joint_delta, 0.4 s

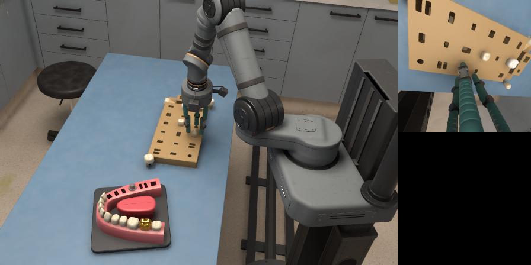R joints 15 49 33 130 -30 14 -86, 328 -336 915, -4 -13 -99, 71 -70 7, 38. Torso joints 823. Base. Camera 505 818 1869, -13 -76 -64, -99 12 5

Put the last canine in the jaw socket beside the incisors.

R478534530488468475534485
